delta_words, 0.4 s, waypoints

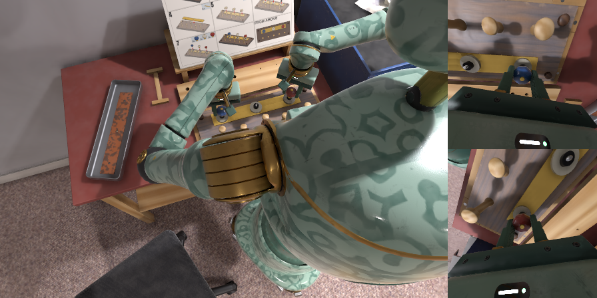R 203 797 536, 1 100 1, -90 0 43, 33. L -28 797 466, 1 100 -1, -99 0 -12, 34. Base. Camera 865, -2 92 38, 100 3 0

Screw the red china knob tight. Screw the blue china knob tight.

R right 1 down 1 near 3 cw 51 tipleft 1 close 33 L up 1 away 1 cw 51 close 34 B500500500
